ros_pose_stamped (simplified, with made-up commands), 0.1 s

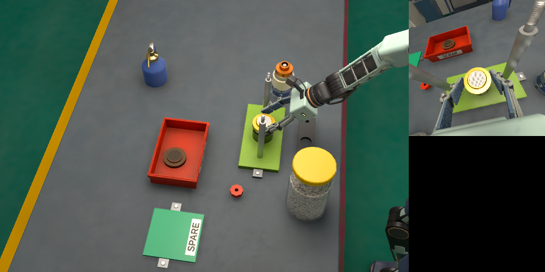R 618 -56 96, 69 10 -71, 14 -99 0, 73. Camera 444 967 1416, 21 -56 -80, -95 -30 -4
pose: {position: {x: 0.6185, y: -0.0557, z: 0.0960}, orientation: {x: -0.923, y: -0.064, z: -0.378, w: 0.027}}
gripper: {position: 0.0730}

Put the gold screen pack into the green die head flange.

pose: {position: {x: 0.6188, y: -0.0547, z: 0.0900}, orientation: {x: -0.923, y: -0.064, z: -0.378, w: 0.027}}
gripper: {position: 0.0637}
